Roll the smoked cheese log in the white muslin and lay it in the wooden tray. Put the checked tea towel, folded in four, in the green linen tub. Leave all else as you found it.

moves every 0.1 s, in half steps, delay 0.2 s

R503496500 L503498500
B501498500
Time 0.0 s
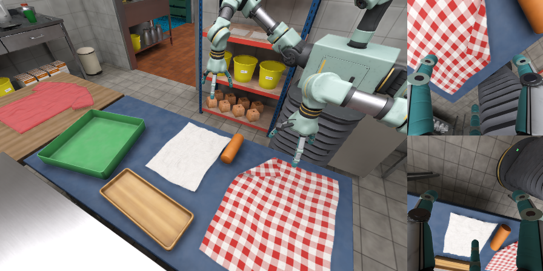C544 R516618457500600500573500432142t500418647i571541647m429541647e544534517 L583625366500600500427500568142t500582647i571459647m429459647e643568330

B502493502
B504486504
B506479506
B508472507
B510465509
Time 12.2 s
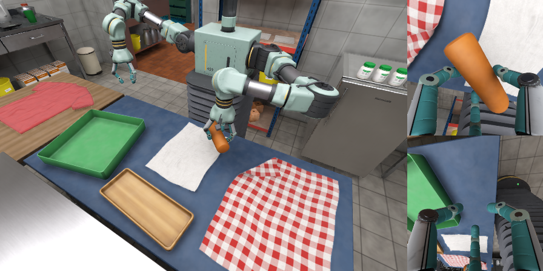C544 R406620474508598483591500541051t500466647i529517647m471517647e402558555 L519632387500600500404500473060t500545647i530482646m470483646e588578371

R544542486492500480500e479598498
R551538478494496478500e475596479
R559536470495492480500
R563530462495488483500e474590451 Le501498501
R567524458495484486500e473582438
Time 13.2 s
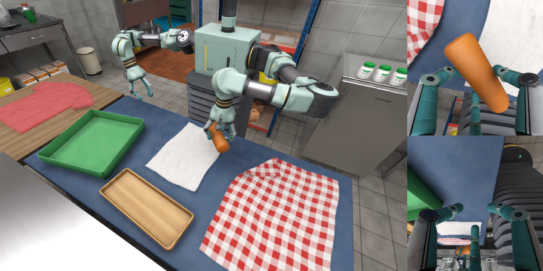C544 R429635462535591478584480551051t500466647i529517647m471517647e394592543 L519632387500600500404500473060t500545647i530482646m469483646e588578371

R561494463501474507500e485504403
R555492468501474510500e489490405 L504496502
R549490471504474513500e492482402
R544490476504476516500e496472406
R539488481503476519500e498464412
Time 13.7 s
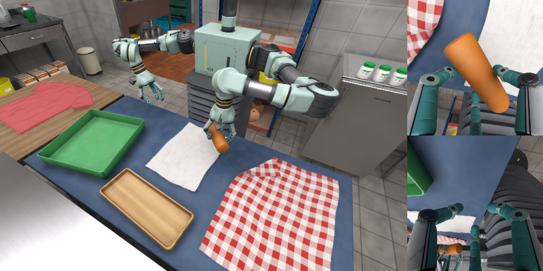C544 R443635453536592486572482567051t500466647i529517647m471517647e390595522 L519632387500600500404500473060t500545647i530482646m469484646e588578371

R532488484503478519500e504462418
R525488488502480520500e508458425
R519488491503484521500e507456434
R515488492503486521500e510454440
R510486493502488520500e511450450
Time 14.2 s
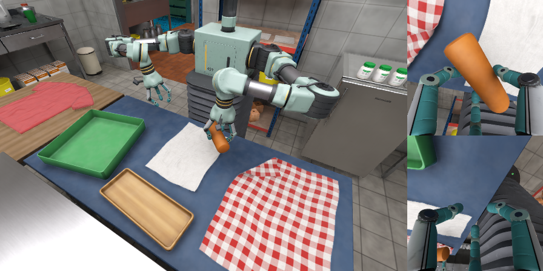C544 R450633449525597495561489579051t500466647i529517647m471517647e389587503 L520632387500600500404500473060t500545647i530482646m469484646e588578371

R507490496503488519500e512458454
R504490499503490519500e512460459
R503490497502492517500e511462465
R501492499502494514500e510468472
R500492500502494511500e509476478
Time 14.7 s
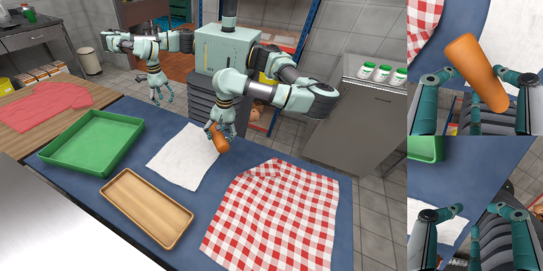C544 R452631447510600499554496584051t500466647i529517647m471517647e392577492 L520632387500600500404500473060t500545647i530482646m469484646e588578371

R499492501501496510500e506476486
R500494503
hold
hold
R501498501 Lm505510498
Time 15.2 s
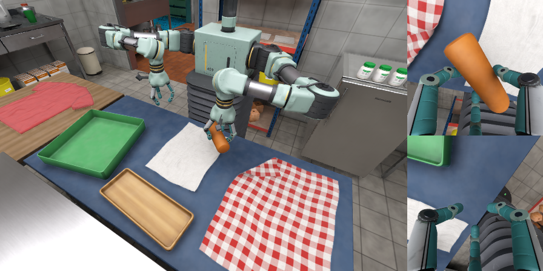C544 R451630447500600500551500586051t500466647i529517647m471517647e394570487 L520632387500600500404500473060t500545647i530482646m469484646e588578371

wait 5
R503496503
hold
R503494503
hold
hold
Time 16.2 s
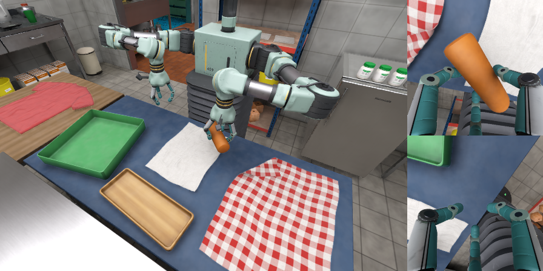C544 R451629447501600500551500586051t500466647i529517647m471517647e394570487 L520632387500600500404500473060t500545647i529482646m469484646e588578371

hold
R507502502 L479504503500484500500
R513508502 L456514505500468500500
R517510501 L437522506500456500500
R516512499 L435522506499454501500
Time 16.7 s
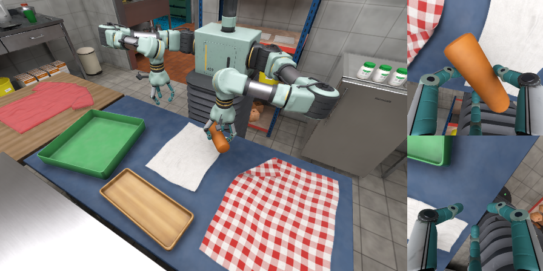C544 R452629447500600500551500586051t500466647i529517647m471517647e394570487 L519632387500600500404500471060t500545647i529482646m469484646e587579371

R517510498 L436522507499454501500
R518510499499498501500 L436522507499456501500
R518508499 L437522506500456500500
R518510499 L437522506500456500500
R517510498 L443524506499458501500
